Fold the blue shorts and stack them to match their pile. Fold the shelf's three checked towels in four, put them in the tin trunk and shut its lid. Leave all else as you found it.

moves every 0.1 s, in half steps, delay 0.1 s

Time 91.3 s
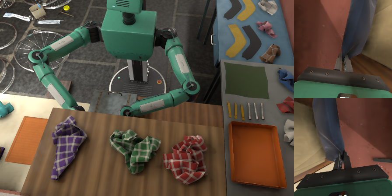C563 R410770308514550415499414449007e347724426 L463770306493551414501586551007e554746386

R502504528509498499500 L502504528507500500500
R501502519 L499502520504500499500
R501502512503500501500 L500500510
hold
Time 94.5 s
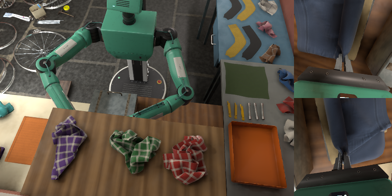C563 R411806330517597481497481402006e355731419 L464806328495598482502518598007e547757386

R501508504
R501504502 L501504502502500499500
hold
hold
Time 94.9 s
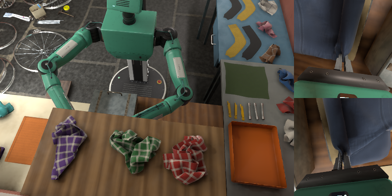C563 R411807330517597486498486401006e357733417 L464807329494599486502514599007e546758386

R499500503500500500509 L501500502500500500508
R498496504500500500524 L502496503500500500523
R498492504 L502494503
R499488503 L502490503
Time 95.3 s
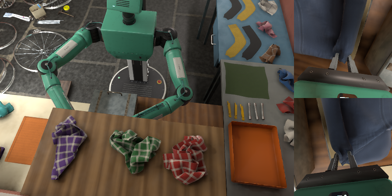C563 R410807330518597486498486401030e357733417 L464807329494599486502514599030e546758386

hold
R502494503 L501496504
R502498511503500501500e506494498 L500498510503500501500
R501498519506500501500 L501498519507500500500
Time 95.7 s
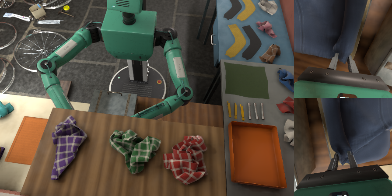C563 R411806331518597486498486401030e356732418 L464806329494599486502514599030e546758386

R501496530510500500500 L501496530509500499500
R501496540512500499500 L501496540512500499500
R501492540510500500500 L500492539510500500500
R501486533508500502500 L501486533507500500500
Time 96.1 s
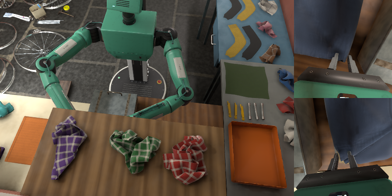C563 R411806337517598493498493400030e355730419 L464806336495600494502506600030e547758386

R500474522504500499500 L503474522504500499500e502488499
R501464509 L501464509e499480498
R501460502497500499500 L499460503498500501500e495476496
R501462497496500501500 L501462497496500501500e496482498
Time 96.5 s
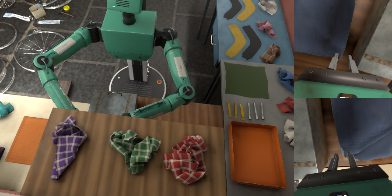C563 R411800340518598495498496400030e353728421 L464800339495600496502504600030e548756386

R499462491487500502500 L502462489486500500500
R500464483478500500500 L500464483478500500500
R500466483476500500500 L500466483477500501500
R499470484478500500500 L500472483480500499500
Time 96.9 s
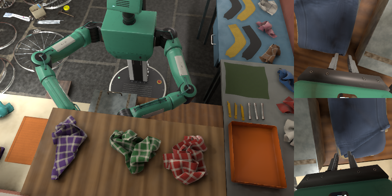C563 R411792338517597484498484401030e352723423 L464792336494599485502516599030e550751386

R501478487486500500500 L501478487484500498500
R502484492490500500500 L502484492488500501500
L501490497
R500496500
